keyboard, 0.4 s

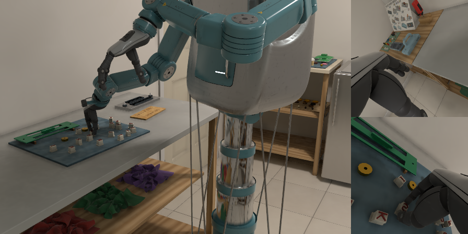R -321 522 1462, 0 100 1, -58 0 82, 9, tips 15 30 125, 15 64 126, 6 43 74. L -140 236 1043, 0 100 0, 84 0 54, 96, tips 15 12 123, 21 -106 124, 4 -106 125. Base. Camera 1406, 0 31 95, 100 0 0

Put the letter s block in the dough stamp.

R> f3 x9 thumb 1 5 -2 index 1 -6 -2 middle 0 0 -2
